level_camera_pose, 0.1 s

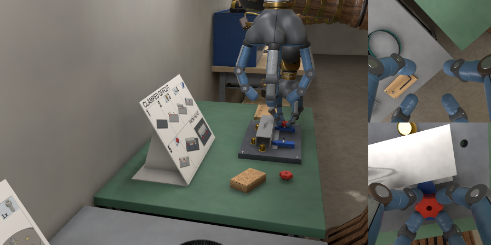R 413 512 1481, 0 100 0, 96 0 28, 33, tips 0 -27 179, 26 0 178, 1 25 179, -26 0 179. L 190 214 801, 0 100 0, 28 0 96, 60, tips 0 40 179, 40 0 179, 0 -40 179, -39 0 179. Base. Camera 1397, 0 33 94, 100 1 0
R603628620500600500596500528033t500500500i500500500m500500500r500500500 L548553450500600500528500596060t500500500i500500500m500500500r500500500 B500500500

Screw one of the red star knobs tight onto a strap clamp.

R603628620500600500600500500017t500526485i467500479m499463476r536500477 Lr499500500
